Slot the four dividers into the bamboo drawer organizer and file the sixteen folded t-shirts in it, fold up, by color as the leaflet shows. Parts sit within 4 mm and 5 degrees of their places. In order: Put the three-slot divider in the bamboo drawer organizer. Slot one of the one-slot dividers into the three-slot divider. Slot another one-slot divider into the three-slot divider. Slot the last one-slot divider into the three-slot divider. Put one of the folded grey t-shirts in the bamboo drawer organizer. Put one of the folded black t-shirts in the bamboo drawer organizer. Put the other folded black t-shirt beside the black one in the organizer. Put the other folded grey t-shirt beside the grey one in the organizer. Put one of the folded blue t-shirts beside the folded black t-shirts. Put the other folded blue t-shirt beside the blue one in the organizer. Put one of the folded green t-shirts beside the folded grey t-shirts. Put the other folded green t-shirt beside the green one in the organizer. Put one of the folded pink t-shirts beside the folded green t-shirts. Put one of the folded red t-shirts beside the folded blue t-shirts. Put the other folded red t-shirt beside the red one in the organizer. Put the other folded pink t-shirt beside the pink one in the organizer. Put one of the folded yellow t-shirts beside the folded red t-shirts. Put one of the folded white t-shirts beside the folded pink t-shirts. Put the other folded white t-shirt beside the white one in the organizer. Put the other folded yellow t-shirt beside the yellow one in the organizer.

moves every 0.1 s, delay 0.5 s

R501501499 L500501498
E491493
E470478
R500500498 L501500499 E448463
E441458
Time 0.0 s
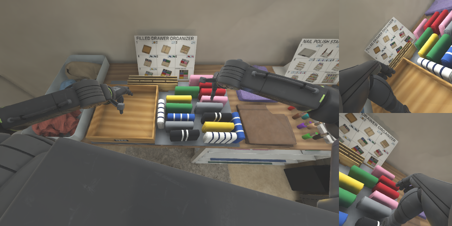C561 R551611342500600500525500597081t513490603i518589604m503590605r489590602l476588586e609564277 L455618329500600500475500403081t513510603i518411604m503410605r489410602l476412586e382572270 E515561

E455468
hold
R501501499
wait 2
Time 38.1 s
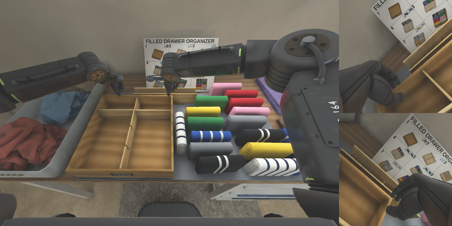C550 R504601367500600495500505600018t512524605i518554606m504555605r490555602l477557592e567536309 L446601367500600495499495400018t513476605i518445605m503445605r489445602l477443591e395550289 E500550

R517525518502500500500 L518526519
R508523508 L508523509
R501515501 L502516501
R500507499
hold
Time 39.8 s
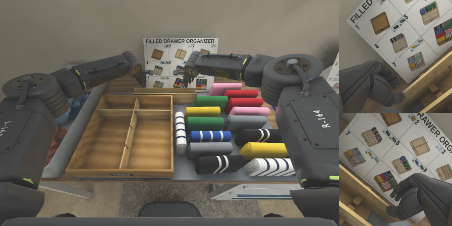C550 R525610391500600500500500600018t512524605i518554606m504555605r490555602l477557592e571547310 L467610392500600500500500400018t513476605i518445605m503445605r489445602l477443591e423556307 E500550

R501515498 L501515498t500496499i500503500m500502500
R501513498 L501512498t499504501i500499500
L500507498i500499500
R500504499 Lt500503501
hold
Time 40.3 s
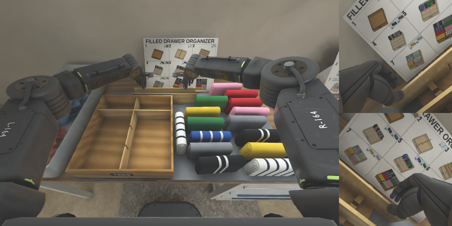C550 R525615391500600500500500600013t513527604i518552606m504552605r490552602l477554592e570549310 L467615392500600500500500400009t513470603i518449605m504446605r490447602l477446591e424559307 E500550

hold
hold
Rt500503500i500496500m500497500r500497500l500498500 Lt500497500i500502500m500502500r500503500l500502500
Rt500505500i500494500m500495500r500495500l500495500 Lt500495500i500504500m500505500r500505500l500504500
Rt500505500i500493500m500495500r500495500 Lt500495500r500505500
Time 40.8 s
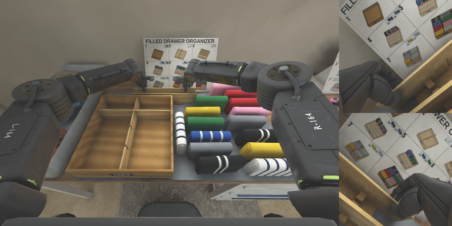C550 R525618391500600500500500600013t513526605i518552606m504552605r490552602l477554592e570551310 L467618392500600500500500400012t513473604i518448605m504448605r490448602l477446591e424560307 E500550

Rt500505500i500493500m500494500r500495500l500495500 Lt500495500i500504500m500505500r500506500l500504500
Rt500505500m500494500r500495500l500495500 Lt500495500i500504500m500505500r500506500l500504500
Rt500502499m500499499r500494500l500494500 Lt500500499i500504500m500505500r500503500l500504500
Rt501508497i499495498r500494500l500493500 Lt500500499i500505500m500500499r500500499l500504500
Rt501515494i499493497m500499498r500498499 Lt500492497i500501499m500501499r500502499l500505500
Rt502518493i499492497m500497499r500496498 Lt501485496i499503498m500501499r500502499
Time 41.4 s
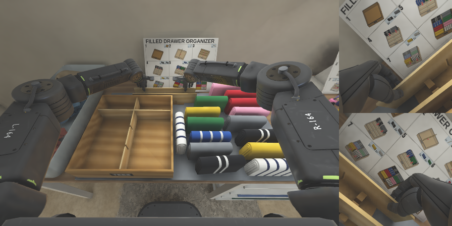C550 R525618391500600500500500600004t513531605i518547606m504547606r490547602l477550592e570551310 L467618391500600500500500400004t513469605i518452605m504452605r490452602l477450591e424560307 E500550

Rm500497499 Lt502480494i499505497m500504499
Rr501496498 Lt502482494i499507497m500505498r500503499l500501500
Rt502516494
Lr501504498
Rt501516494
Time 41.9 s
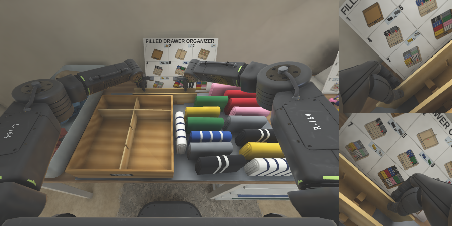C550 R525618391500600500500500600001t513531605i518544606m504545605r489544603l476542592e570551310 L467618392500600500500500400002t513469605i518455606m504454605r490455603l477456592e424560307 E500550

R500499498 L500500499l501502499
R500494499 L500494499
R500487499 L500487499
R501477499 L500477499e499485500
R501469498 L500469499l500500501e499480500
R500459498 L500459499
R500453497 L500453497
R497450492e503473495 L496450491m501505497l500502499
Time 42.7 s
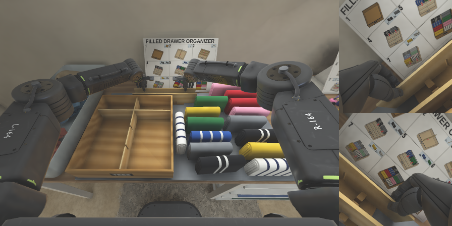C550 R525617391500600500500500600001t513531605i518544606m504545605r490544603l476541592e570551310 L467617391500600500499500400000t513468605i517455605m503454605r490455603l477457591e424560307 E500550

R492454483e504470493 L492454483
R483468467e506471492 L483468468
R475484453e507475492 L475484454
R470496445e505480493 L469496445
R468501442e501482494 L468500442
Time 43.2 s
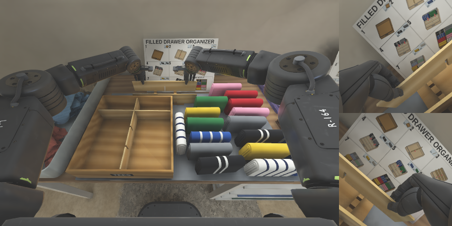C550 R525604391500600500500500600001t513531605i518544606m504545605r490544603l476541592e572544309 L467603391500600500500500400000t513468605i517455605m503454605r490455603l477457592e422553307 E500550

R468502442 L468501442
R469502442499501501500 L468502442499500500500e457499458
R469501441 L468502442e461498455
R468501441e483485498 L468502441
R468501441e475477495 L469502441
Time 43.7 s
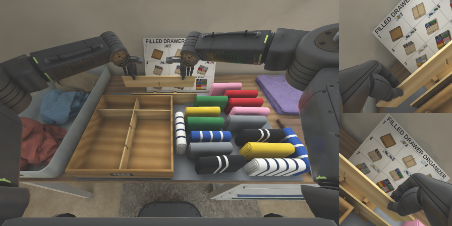C550 R517590377500600501500499600001t513531605i518544606m504545605r490544603l476541592e576531306 L460590377500600501500501400000t513468605i517455605m504455605r490455602l477458592e407546298 E500550

R469501442e471475495 L469501442
R470503444e470481496 L470502444
R473504448e468483495 L473504449t501483494i500506498r500503499
R481510462e471485494 L481510463
R489515477e478491496 L489515478
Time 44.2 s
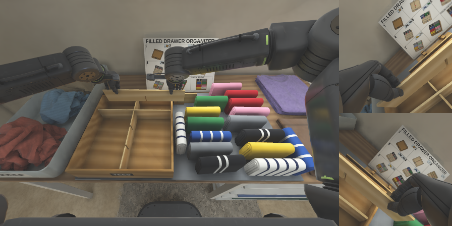C550 R503590352500600501501499600001t513531605i518544606m504545605r490544603l477541592e573525304 L445590352500600501499501400000t513468605i517455605m504455605r490455602l477458592e387546278 E500550

R496513491 L496513490
R500508497
hold
hold
hold
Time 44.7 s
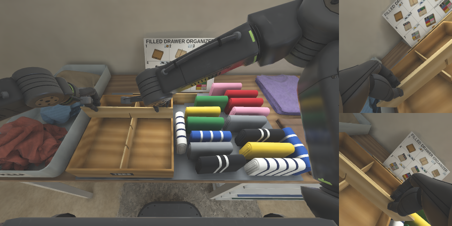C550 R491591329500600500501500600001t513531605i518544606m504545605r490544603l477541592e560516303 L433591330500600501499501400000t513468605i518455605m504455605r489455603l477458592e376550255 E500550

R500504501496500500500 L500505501496499500500
R500509503492500500500 L500510503492499500500
R501514503 L501515503492500500500
R501517501496500500500 L501517501496500500500
R501521499 L501521499
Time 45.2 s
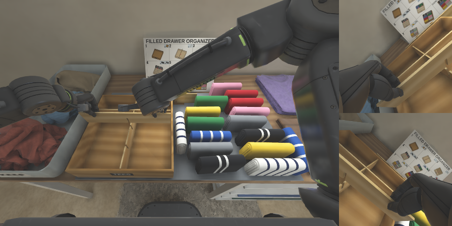C550 R489594327500600500501500600001t513531605i518544606m504545605r490544603l476541592e557515302 L432594327500600500499500400000t513468605i518455605m504455605r489455603l477458592e375551252 E500550

R500525498 L500525498
R500525499 L500526499
R500523500i499494497l499500500e494509504 L500523499
R500519499 L500519499
R500518499 L500518499
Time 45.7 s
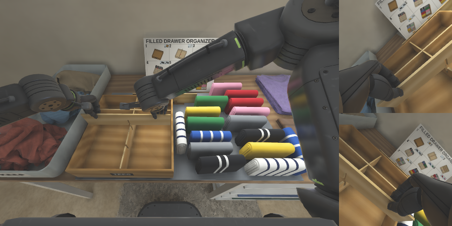C550 R489598327500600492500508600001t512531605i518544606m504545605r490544603l476541592e557519304 L432598328500600492499492400000t513468605i518455605m504455605r489455603l477458592e376551255 E500550

R501520499 L500520499
R501523500 L501523500i500505498r501504498
R501521500 L501521500
R501515499e501512504 L501516500
R501508499t502516494l501499500 L501509499
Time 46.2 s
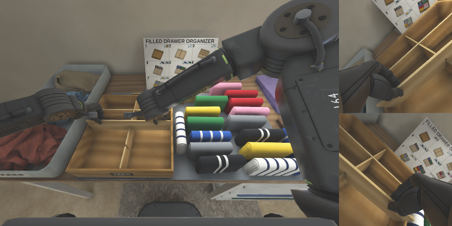C550 R489608327500600492500508600001t512531605i517544606m504545605r490544603l476541592e554524307 L431608328500600492499492400000t513468605i518455605m504455605r489455603l477458591e376553256 E500550

hold
hold
hold
L501501500
hold
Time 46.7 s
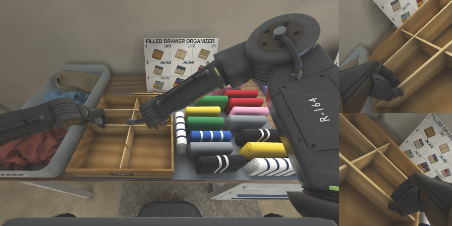C550 R489617328500600492500508600001t512531605i517544605m504545605r490544603l476542592e553530309 L432616328500600492499492400000t513468605i518455605m504455605r490455602l477458591e377555258 E500550

hold
L501501499
R501501499
hold
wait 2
Rt502515494i500495498 Lt501484493i499504498m500504498r500503499
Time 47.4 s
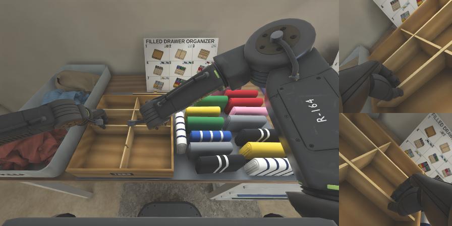C550 R489617328500600492500508600001t512531605i517544605m504544605r490544603l476541592e553532309 L432617329500600492499492400000t513468605i518455605m504455605r490455602l477458591e377555259 E500550

Rt501507498i500498499m500499499r500498499 L501501499500500500500t500492497i500502499m500502499r500501499
Rt500499500i499500500m500501500r500501500l500501500 Lt500501500i501500500m500499500r501500500l500499500
Ri500501500 Li500499500r500499500
Rt500499500i500502500m500502500r500502500l500502500 Lt500501500i500498500m500498500r500498500l500498500
Rt500499500i500503500m500503500r500503500 Lt500501500i500497500m500498500r500497500l500498500
Rt500497500i500504500m500504500r500504500l500503500 Lt500503500i500496500m500496500r500496500l500498500
Rt500493500i500508500m500507501r501507499l500512500 Lt500508499i500492500m500492500r500492500l500488500
Rt500495500m500506501r500508499l500513500 Lt500506499i499494500m500494500l499490500
Rt500498500l500509500 Ll500494500
Rm500502500l501505499 Lt500501500l500495500
hold
Rm500501500 Lt500499500l500497500
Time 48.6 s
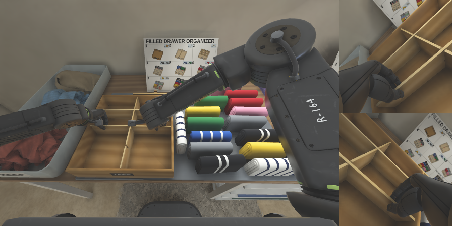C550 R489617328500600492500508600007t512528605i517548605m504548604r489547603l476543592e553532309 L432617328500600492499492400007t513471605i518452605m504452605r490452602l477456591e377555258 E500550

hold
Ri501500500
R501496499 L501495499
R501488499 L501488499
R501477499 L501478499
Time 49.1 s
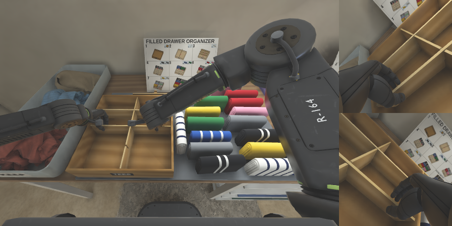C550 R489617328500600492500508600018t512524605i517554605m504554605r490555602l477557591e553532309 L432617328500600492499492400018t513477605i518446605m504446605r490445602l477443592e377555258 E500550

R501468499 L501469498
R506465507499500500500 L506466506499500500500
R515468519496500500500e523482492 L514468518497500500500
R525478534494500500500e529490494 L525478534494500500500
R533490546492500500500e531500497 L533488546492500500500
R537498552491500500500 L538496552491500500500
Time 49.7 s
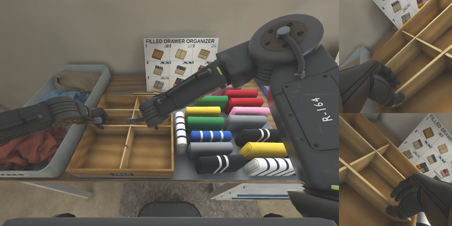C550 R490613328500600492500508600018t512524605i518554605m504555605r490555602l477557591e554529308 L432613328500600492499492400018t513476605i518446605m504446605r490445602l477443592e377554257 E500550

R538500554491500500500 L539499554492500500500
R538500553492500500500 L538501553492500500500e548491558
R538500553492500500500 L538501553492500500500e554492555
R539501553492500500500 L538501554492500501500e561489551
R539501554492500500500 L539501554492500501500e568492547
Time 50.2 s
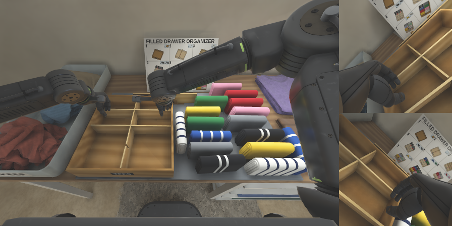C550 R497601338500599486500514599018t512524605i518554605m504555605r489555602l477557591e565524306 L439601339500599486499486401018t513476605i518446605m504446605r490445602l477443592e382550271 E500550

R536508550492500500500 L536507551493499500500
R531517544493500501500 L532516544494499500500
R522525530495500500500 L522525531496500500500
R512527516 L512528516
R504521505 L504521505
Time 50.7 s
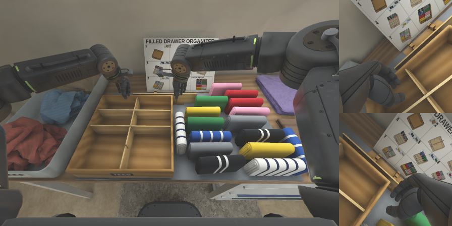C550 R513601362500596472500528596018t512524605i518554605m504555605r489555602l477557591e572533307 L455601362500596471499471404018t513476605i518446605m504446605r490445602l477443592e404547296 E500550

R500511499 L500512500
hold
hold
hold
R500506499503500500500t500503500i500498500m500497500r500497500l500497500 L500505499503500500500t500497500i500502500m499502500r500503500l500503500
